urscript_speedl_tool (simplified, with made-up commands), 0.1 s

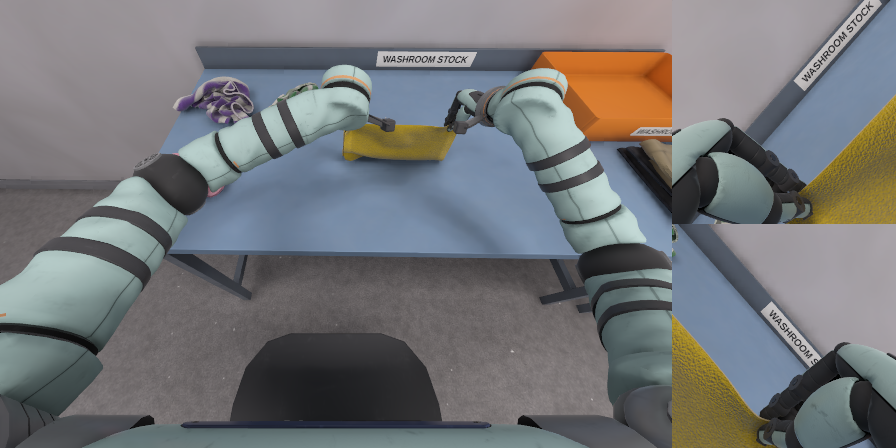R 271 352 468, -2 96 29, -5 -29 96, 0, tips 12 30 105, 18 41 105, 4 43 105. L 38 349 469, 3 96 28, -8 28 -96, 0, tips 14 -31 106, 19 -43 106, 4 -42 105. Base. Head 0 49. Camera 1274, 0 88 48, 100 0 0

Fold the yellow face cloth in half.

right: speedl(in_tool([0.004, -0.067, 0.025, -0.19, 0.00, -0.04]), a=5)
right: rq_move(255)
right: set_thumb([0.000, 0.000, 0.000])
right: set_index([0.000, 0.000, 0.000])
right: set_middle([0.000, 0.000, 0.000])
left: speedl(in_tool([0.004, 0.070, 0.022, 0.19, -0.03, 0.01]), a=5)
left: rq_move(255)
left: set_thumb([0.000, 0.000, 0.000])
left: set_index([0.000, 0.000, 0.000])
left: set_middle([0.000, 0.000, 0.000])
set_base([0.000, 0.000, 0.00])
set_head([0.00, 0.00])
